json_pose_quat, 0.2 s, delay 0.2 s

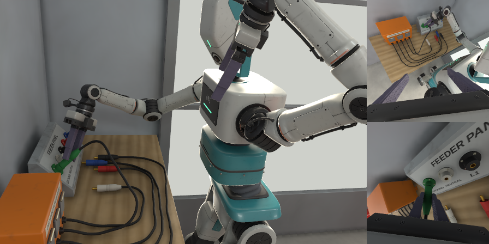R 623 -123 145, 29 44 -85, -54 -66 -53, 26. L 196 240 551, 19 -39 -90, -37 -88 31, 128. Base. Camera 464 995 751, -21 -90 -38, -98 20 8
{"right": {"position": [0.623, -0.123, 0.145], "rotation": [0.267, -0.908, 0.316, -0.067], "gripper": 0.026}, "left": {"position": [0.196, 0.240, 0.551], "rotation": [0.182, 0.960, -0.170, 0.130], "gripper": 0.128}, "base": [0.000, 0.000, 0.000]}

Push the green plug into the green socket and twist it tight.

{"right": {"position": [0.623, -0.123, 0.142], "rotation": [0.421, -0.759, 0.493, -0.059], "gripper": 0.000}, "left": {"position": [0.197, 0.240, 0.551]}}
